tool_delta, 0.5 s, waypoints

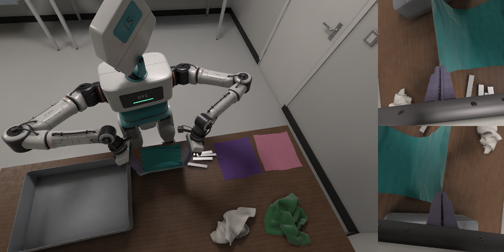R -178 902 278, 41 87 -28, 18 -38 -91, 2. L 36 903 320, -27 87 -41, -18 37 91, 2. Base. Camera 1888, 5 86 51, 100 -6 0

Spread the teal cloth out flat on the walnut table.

R475520564510490502501 L477480564490489496501 B500500500
